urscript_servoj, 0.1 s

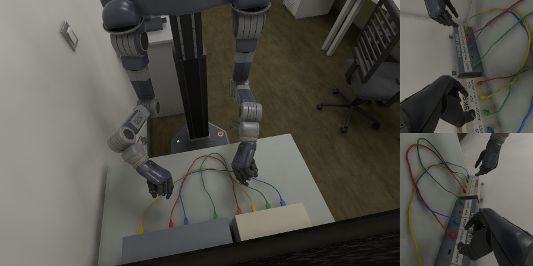R joints 20 15 -8 102 39 -75 -93, 543 -199 141, 63 -15 -76, 29 96 5, 19, tips 15 23 124, 15 71 125, 6 43 74, -10 40 66, -21 39 60. L joints -10 8 -1 107 5 -57 -64, 544 125 143, 63 35 -69, -52 86 -4, 20, tips 15 -23 125, 15 -71 126, 7 -43 74, -10 -40 66, -21 -39 59. Torso joints 627. Base. Camera 739 -53 812, -53 4 -84, 17 98 -6
servoj([0.3409, 0.2617, -0.1390, 1.7746, 0.6758, -1.3083, -1.6290]) # right
rq_move(204) # right
set_thumb([0.015, 0.023, 0.124]) # right
set_index([0.015, 0.071, 0.125]) # right
set_middle([0.006, 0.043, 0.074]) # right
set_ring([-0.010, 0.040, 0.066]) # right
set_little([-0.021, 0.039, 0.060]) # right
servoj([-0.1817, 0.1452, -0.0116, 1.8662, 0.0861, -1.0000, -1.1108]) # left
rq_move(203) # left
set_thumb([0.015, -0.023, 0.125]) # left
set_index([0.015, -0.071, 0.126]) # left
set_middle([0.007, -0.043, 0.074]) # left
set_ring([-0.010, -0.040, 0.066]) # left
set_little([-0.021, -0.039, 0.059]) # left
set_torso([0.627])
set_base([0.000, 0.000, 0.0000])

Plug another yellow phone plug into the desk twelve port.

servoj([0.3436, 0.2593, -0.1375, 1.7855, 0.6762, -1.3169, -1.6265]) # right
rq_move(205) # right
set_ring([-0.010, 0.040, 0.065]) # right
set_little([-0.021, 0.039, 0.059]) # right
set_ring([-0.010, -0.041, 0.066]) # left
